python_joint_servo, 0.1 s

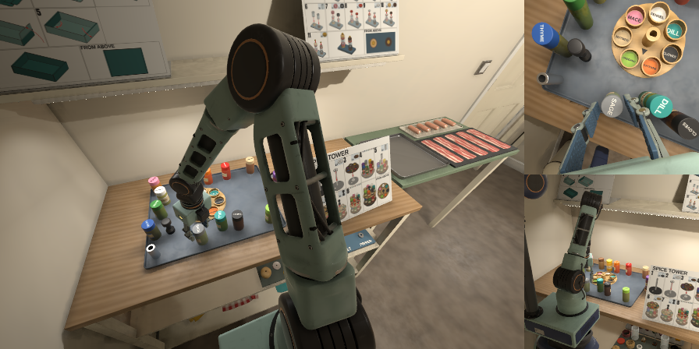R joints 5 33 33 121 -37 25 20, 444 185 949, 14 10 -99, 58 -82 0, 54. Torso joints 434. Base. Head -20 43. Camera -2 106 1576, 69 -25 -68, -35 -94 0
arm.servo_j([0.092, 0.567, 0.577, 2.119, -0.644, 0.438, 0.344])
arm.gripper.move(0.054)
torso.move(0.434)
base.move(0.000, 0.000, 0.000)
head.move(-0.353, 0.745)

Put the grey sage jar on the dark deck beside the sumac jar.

arm.servo_j([0.086, 0.569, 0.570, 2.121, -0.651, 0.432, 0.350])
head.move(-0.352, 0.745)
